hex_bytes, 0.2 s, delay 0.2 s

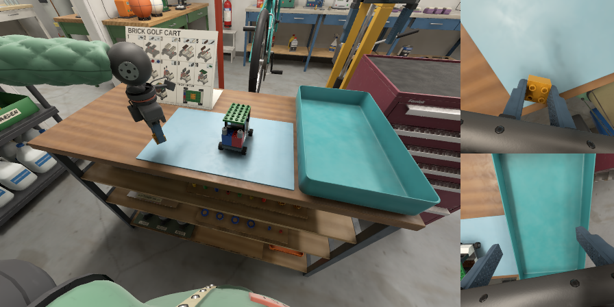R 378 118 557, 0 100 0, 99 0 -11, 110. L -225 348 413, 0 100 0, 61 0 -79, 31. Camera 416, 0 72 69, 100 0 0

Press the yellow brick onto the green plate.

80B8078098008007FF0009F49616628097F4690CF4
